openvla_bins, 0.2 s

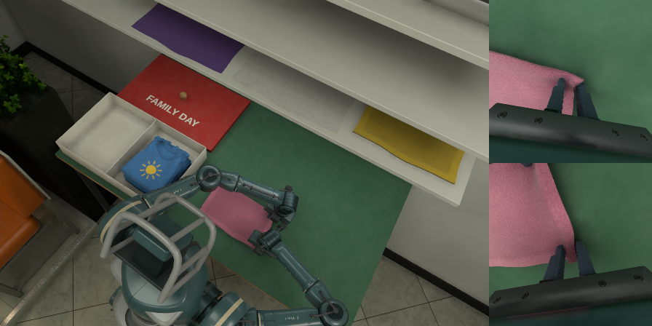R 56 324 1434, -15 30 94, 82 57 -5, 20. L 115 223 1495, -21 39 90, 82 56 -5, 20. Base. Camera 1420, 5 -49 -87

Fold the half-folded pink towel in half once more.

127 127 128 133 122 131 28 126 127 128 132 122 132 27 128 128 128
